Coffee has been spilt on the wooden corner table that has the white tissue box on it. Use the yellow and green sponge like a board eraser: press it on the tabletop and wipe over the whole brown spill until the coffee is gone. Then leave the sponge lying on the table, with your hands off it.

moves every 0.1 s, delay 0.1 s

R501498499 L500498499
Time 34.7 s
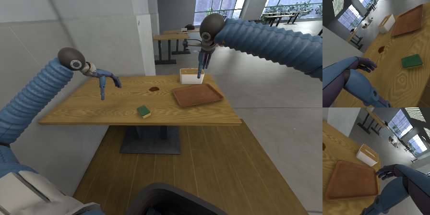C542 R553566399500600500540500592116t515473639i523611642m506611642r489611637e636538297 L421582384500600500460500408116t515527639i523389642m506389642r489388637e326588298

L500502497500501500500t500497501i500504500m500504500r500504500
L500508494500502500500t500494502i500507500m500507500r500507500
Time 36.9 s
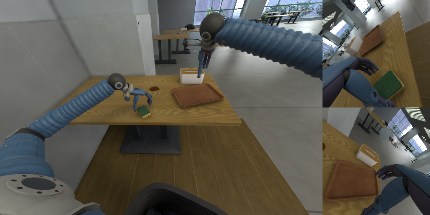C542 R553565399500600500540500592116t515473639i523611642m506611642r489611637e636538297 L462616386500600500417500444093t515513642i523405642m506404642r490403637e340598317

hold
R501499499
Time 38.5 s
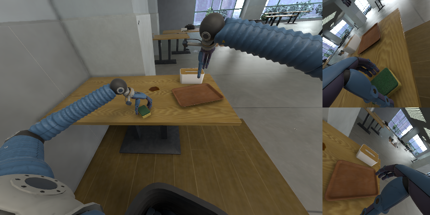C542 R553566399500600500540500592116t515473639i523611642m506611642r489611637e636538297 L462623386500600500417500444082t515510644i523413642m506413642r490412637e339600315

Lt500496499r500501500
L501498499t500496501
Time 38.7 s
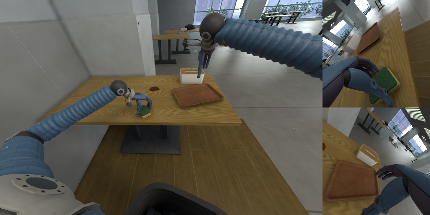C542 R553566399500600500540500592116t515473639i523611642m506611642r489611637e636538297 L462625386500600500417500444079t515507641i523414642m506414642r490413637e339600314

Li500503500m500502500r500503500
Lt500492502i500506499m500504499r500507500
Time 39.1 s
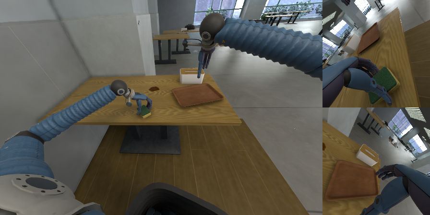C542 R553566399500600500540500592116t515473639i523611642m506611642r489611637e636538297 L462625386500600500417500444069t515501643i523418642m506417642r490418637e339601314

Lt500496500i500506500m500507500r500505500
Lt500491501i500510500m500510500r500508500
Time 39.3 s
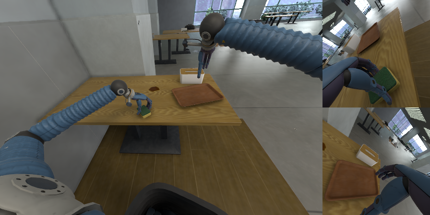C542 R553566399500600500540500592116t515473639i523611642m506611642r489611637e636538297 L462625386500600500417500444067t515501643i523419642m506419642r490418637e339600314

Lt499489501i500505500m500505500r500505500
Lt499495500i500505500m500505500r500505500
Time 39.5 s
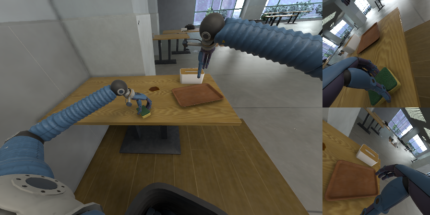C542 R553566399500600500540500592116t515473639i523611642m506611642r489611637e636538297 L462625386500600500417500444057t515496643i523424642m506424642r490423638e339600314

Lt500499500i500501500m500501500r500504500
Lt500492501i500506499m500504499r500506500
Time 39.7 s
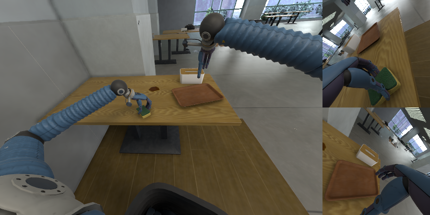C542 R553566399500600500540500592116t515473639i523611642m506611642r489611637e636538297 L462625386500600500417500444053t515493644i523425642m506425642r490425638e339600314

Lt500483502i499510498m500506498r500505500
Lt500478502i499512497m500507498
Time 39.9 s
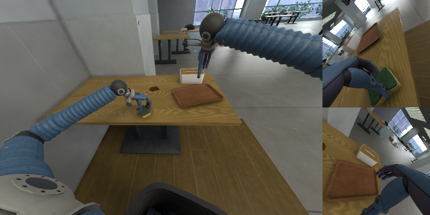C542 R553566399500600500540500592116t515473639i523611642m506611642r489611637e636538297 L462625386500600500417500444051t515492644i523427642m506426642r490428638e339600314

Lt501480502i499511498m500507499r500505500
Lt501487501i500508499r500506500
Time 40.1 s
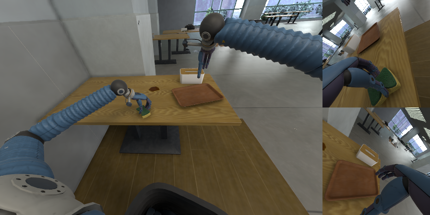C542 R553566399500600500540500592116t515473639i523611642m506611642r489611637e636538297 L462624386500600500417500444039t515485645i523431641m506429641r490429638e339600314

Lt500493500i500505500m500504500r500506499
Lt500496500i500503500r500505499
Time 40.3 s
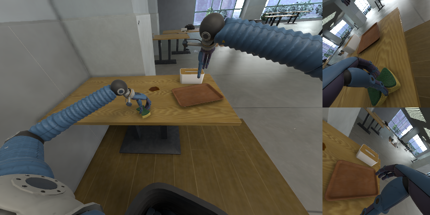C542 R553566399500600500540500592116t515473639i523611642m506611642r489611637e636538297 L462624386500600500417500444036t515484645i523433641m506432641r490432638e339600314

Lt500497500i500502500m500502500r500505499
Lt500497500
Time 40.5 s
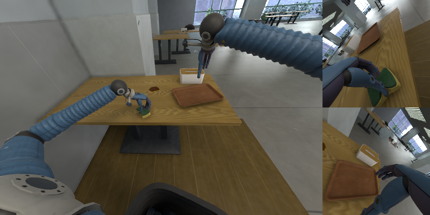C542 R553566399500600500540500592116t515473639i523611642m506611642r489611637e636538297 L462624386500600500417500444039t515486644i523433642m506432641r490434638e339600314

L500496500500501500500t500498500i500502500
L500490503i500501500m500501500
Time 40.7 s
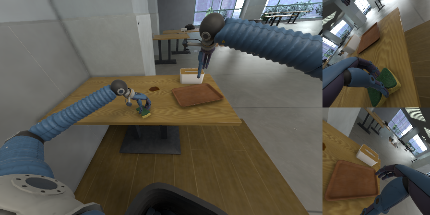C542 R553566399500600500540500592116t515473639i523611642m506611642r489611637e636538297 L462624386500600500417500444040t515487644i523432642m506432642r490435638e339600314

L500484510500503500500t500498500
L500479519500505500500
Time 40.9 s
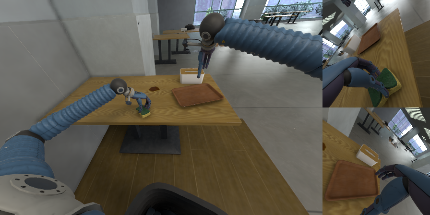C542 R553566399500600500540500592116t515473639i523611642m506611642r489611637e636538297 L462622387500600500416500445042t515488644i523431643m506432642r490435638e340600315

L499480531501507500500t500498500
L499486541501508500500
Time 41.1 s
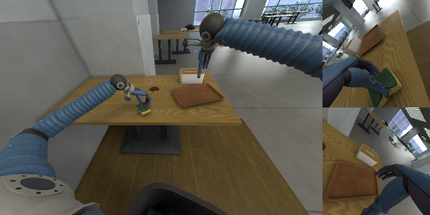C542 R553566399500600500540500592116t515473639i523611642m506611642r489611637e636538297 L462618392500600500414500449042t515488644i523431643m506431642r490435638e342600318

L498492547500508500500
L498496550500508500500
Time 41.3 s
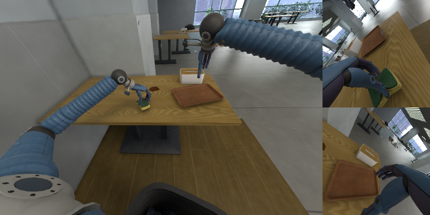C542 R553566399500600500540500592116t515473639i523611642m506611642r489611637e636538297 L461616402500600500411500454043t515489644i523431643m506431642r490435638e346602322

L498497552501508500500
L498497552501508500500
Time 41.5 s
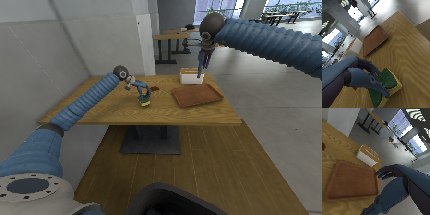C542 R553566399500600500540500592116t515473639i523611642m506611642r489611637e636538297 L461616413501600500409500459043t516489644i523431643m506431642r490435638e352604328

L498498552501509500500
L498498552501509500500
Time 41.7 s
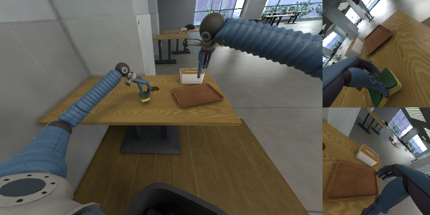C542 R553566399500600500540500592116t515473639i523611642m506611642r489611637e636538297 L460616424501600500406500465043t516489644i523431643m506431642r490435638e359606333

L498499552501508501500
L498500551501508501500
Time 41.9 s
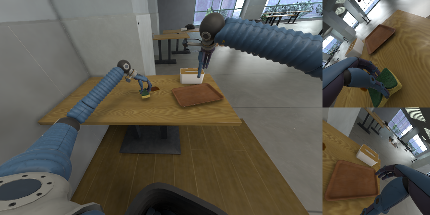C542 R553566399500600500540500592116t515473639i523611642m506611642r489611637e636538297 L460616435501600499404501471043t516489644i523431643m506431642r490435638e366607339

L499503548501508500500
L499507543501506500500
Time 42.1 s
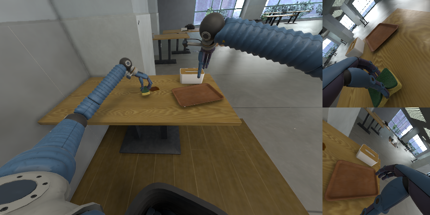C542 R553566398500600500540500592116t515473639i523611642m506611642r489611637e636538297 L459617446501600499403500477043t516489644i523431643m506431642r490435638e374606345

L499508534501504500500
L499507523501502501500
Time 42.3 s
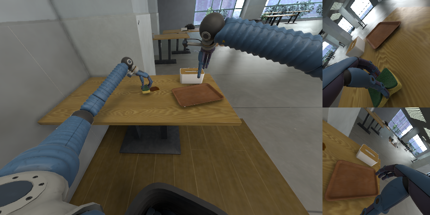C542 R553566398500600500540500592116t515473639i523611642m506611642r489611637e636538297 L459619455501600499402501481043t516489644i523431643m506431642r490435638e381605350

L499504513501501501500
Lt499498500
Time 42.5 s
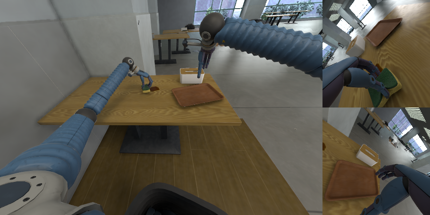C542 R553566398500600500540500592116t515473639i523611642m506611642r489611637e636537297 L459621459500600499402500483043t516489644i523431643m506431642r490435638e385604353

L500499500
hold
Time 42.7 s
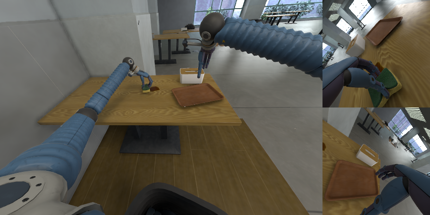C542 R553565398500600500540500592116t515473639i523611642m506611642r489611637e636537297 L459621460500600500401500483044t515490644i523431643m506431642r490435638e386604354

hold
L501504498
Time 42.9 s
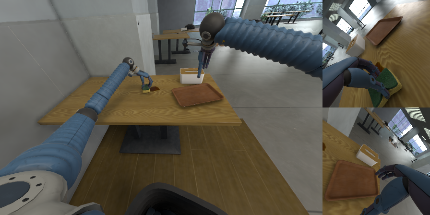C542 R553565398500600500540500592116t515473639i523611642m506611642r489611637e636537297 L459621460500600500401500483044t515490644i523431643m506431642r490435638e386604354

L501511499
L505512500
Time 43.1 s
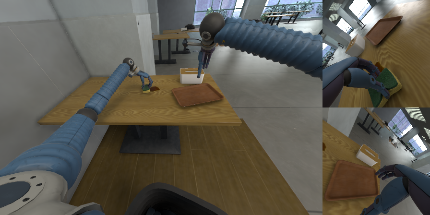C542 R553566398500600500540500592116t515473639i523611642m506611642r489611637e636537297 L459623460500600500402500483044t515490644i523431643m506431642r490435638e386604353

L512508501
L522505502
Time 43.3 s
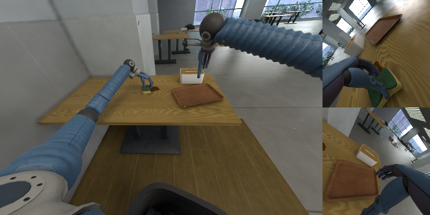C542 R553565398500600500540500592116t515473639i523611642m506611642r489611637e636538297 L460625460500600500402500483045t515491644i523431642m506431642r490436638e387605353

L530503504
L536502505
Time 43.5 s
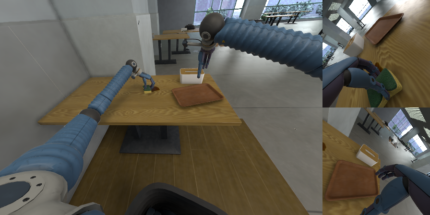C542 R553565399500600500540500592116t515473639i523611642m506611642r489611637e636538297 L465626461500600500402500483046t515493644i523432642m506432642r490436637e389606354

L537501506
L538500505
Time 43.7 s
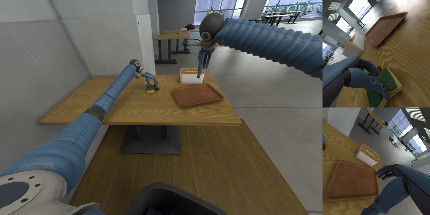C542 R553566399500600500540500592116t515473639i523611642m506611642r489611637e636538297 L472626462500600500402500483046t515493644i523432642m506432642r490436637e394606356

L537500505
R500498499 L537500505
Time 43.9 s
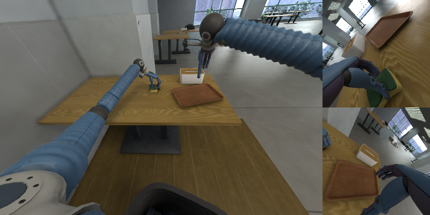C542 R553566399500600500540500592116t515473639i523611642m506611642r489611637e636538297 L479626464500600500402500483046t515493644i523432642m506432642r490436637e400606359

L536500506
L529500509
